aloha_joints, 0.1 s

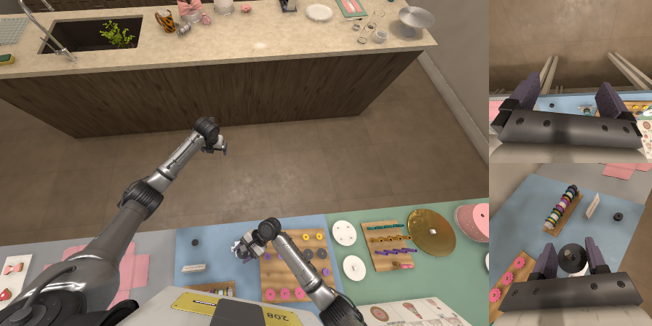R joints -9 16 -44 100 61 -90 81, 122 5 205, -64 53 -55, 64 77 0, 47. L joints 32 21 -38 79 34 -94 30, 543 202 273, 0 0 -100, 0 -100 0, 94. Torso joints 679. Base. Camera 215 8 1002, 36 5 -93, 15 -99 0
[0.557, 0.359, -0.658, 1.374, 0.595, -1.647, 0.517, 1.00, -0.150, 0.271, -0.773, 1.745, 1.067, -1.572, 1.422, 0.51, 0.679, 0.000, 0.000, 0.000]

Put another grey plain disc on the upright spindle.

[0.558, 0.359, -0.658, 1.373, 0.595, -1.647, 0.516, 1.00, -0.136, 0.248, -0.780, 1.606, 1.062, -1.512, 1.322, 0.47, 0.679, 0.000, 0.000, 0.000]
